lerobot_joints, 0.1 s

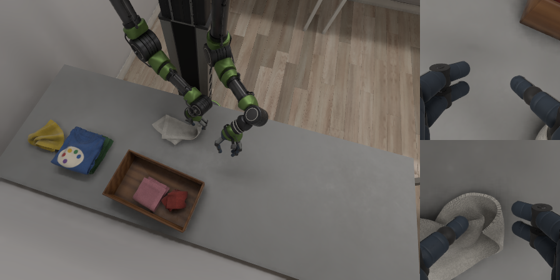R joints -64 17 58 -12 -102 -24, 284 174 833, 0 18 -98, 2 98 18, 44, tips 0 -31 146, 12 30 146, -12 30 147. L joints 42 -9 107 50 -100 58, 427 367 967, 42 0 -91, 17 -98 8, 42, tips 0 30 146, 12 -29 146, -12 -29 147. Torso joints 793. Base. Camera 698 362 1835, -33 -9 -94, -29 96 1
{"right_j1.pos": -64.2, "right_j2.pos": 17.2, "right_j3.pos": 58.4, "right_j4.pos": -12.0, "right_j5.pos": -102.4, "right_j6.pos": -24.1, "right_grip.pos": 35, "right_thumb_x.pos": 0.0, "right_thumb_y.pos": -31.2, "right_thumb_z.pos": 145.6, "right_index_x.pos": 11.5, "right_index_y.pos": 30.1, "right_index_z.pos": 146.5, "right_middle_x.pos": -11.5, "right_middle_y.pos": 30.2, "right_middle_z.pos": 146.8, "left_j1.pos": 41.6, "left_j2.pos": -9.3, "left_j3.pos": 106.6, "left_j4.pos": 50.3, "left_j5.pos": -100.2, "left_j6.pos": 57.8, "left_grip.pos": 33, "left_thumb_x.pos": 0.0, "left_thumb_y.pos": 30.1, "left_thumb_z.pos": 145.7, "left_index_x.pos": 11.5, "left_index_y.pos": -28.6, "left_index_z.pos": 146.5, "left_middle_x.pos": -11.5, "left_middle_y.pos": -28.6, "left_middle_z.pos": 146.8, "t1.pos": 793.2, "forward.pos": 0.0, "left.pos": 0.0, "turn_left.pos": 0.0}

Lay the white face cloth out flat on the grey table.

{"right_j1.pos": -62.1, "right_j2.pos": 10.3, "right_j3.pos": 71.0, "right_j4.pos": -11.6, "right_j5.pos": -104.7, "right_j6.pos": -27.1, "right_grip.pos": 35, "right_thumb_x.pos": 0.0, "right_thumb_y.pos": -31.4, "right_thumb_z.pos": 145.6, "right_index_x.pos": 11.5, "right_index_y.pos": 30.3, "right_index_z.pos": 146.4, "right_middle_x.pos": -11.5, "right_middle_y.pos": 30.3, "right_middle_z.pos": 146.7, "left_j1.pos": 41.6, "left_j2.pos": -9.4, "left_j3.pos": 106.7, "left_j4.pos": 50.3, "left_j5.pos": -100.2, "left_j6.pos": 57.9, "left_grip.pos": 33, "left_thumb_x.pos": 0.0, "left_thumb_y.pos": 30.3, "left_thumb_z.pos": 145.7, "left_index_x.pos": 11.5, "left_index_y.pos": -28.9, "left_index_z.pos": 147.1, "left_middle_x.pos": -11.5, "left_middle_y.pos": -29.2, "left_middle_z.pos": 147.1, "t1.pos": 793.2, "forward.pos": 0.0, "left.pos": 0.1, "turn_left.pos": 0.0}
